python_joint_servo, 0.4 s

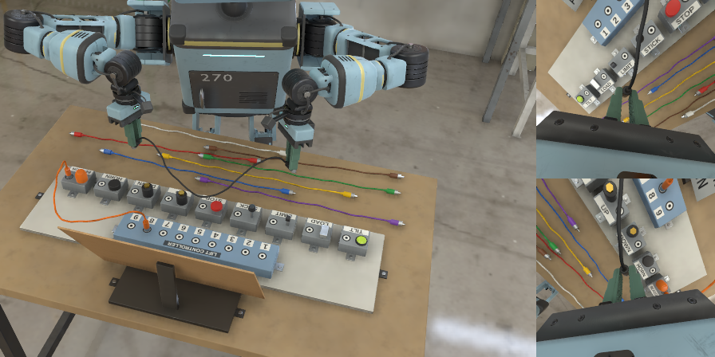R joints 150 65 -112 135 100 -82 13, 377 -260 182, 14 4 -99, 82 -57 10, 13. L joints 133 40 -94 113 94 -86 2, 484 150 204, 22 -4 -97, -93 -32 -20, 13. Torso joints 425. Base. Camera 1569 14 1234, -71 5 -71, 3 100 4
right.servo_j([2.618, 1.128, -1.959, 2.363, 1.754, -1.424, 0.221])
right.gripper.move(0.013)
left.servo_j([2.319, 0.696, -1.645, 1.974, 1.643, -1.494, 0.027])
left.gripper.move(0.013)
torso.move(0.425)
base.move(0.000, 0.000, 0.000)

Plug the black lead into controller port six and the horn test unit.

right.servo_j([2.583, 1.572, -1.950, 2.399, 1.675, -1.269, -0.016])
right.gripper.move(0.000)
left.servo_j([2.217, 0.539, -1.589, 1.981, 1.481, -1.225, 0.440])
left.gripper.move(0.000)
